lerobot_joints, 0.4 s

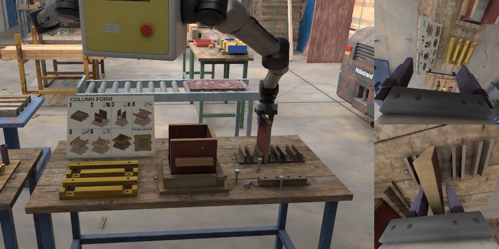R joints 54 39 -93 47 86 -53 -7, 547 -432 183, 0 0 -100, 31 -95 0, 40. L joints 65 48 -59 121 83 -101 -5, 450 199 570, 4 -13 -99, -95 -31 0, 94. Torso joints 643. Camera -1210 -423 826, 91 19 -36, 21 -98 2
{"right_j1.pos": 54.0, "right_j2.pos": 39.2, "right_j3.pos": -92.9, "right_j4.pos": 47.3, "right_j5.pos": 85.9, "right_j6.pos": -52.6, "right_j7.pos": -7.4, "right_grip.pos": 42, "left_j1.pos": 65.3, "left_j2.pos": 48.0, "left_j3.pos": -58.8, "left_j4.pos": 120.6, "left_j5.pos": 82.6, "left_j6.pos": -100.6, "left_j7.pos": -4.8, "left_grip.pos": 100, "t1.pos": 642.5}

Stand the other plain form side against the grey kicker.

{"right_j1.pos": 53.4, "right_j2.pos": 38.1, "right_j3.pos": -92.5, "right_j4.pos": 45.3, "right_j5.pos": 86.2, "right_j6.pos": -52.1, "right_j7.pos": -8.6, "right_grip.pos": 0, "left_j1.pos": 65.3, "left_j2.pos": 48.0, "left_j3.pos": -58.8, "left_j4.pos": 120.6, "left_j5.pos": 82.6, "left_j6.pos": -100.6, "left_j7.pos": -4.9, "left_grip.pos": 100, "t1.pos": 642.5}
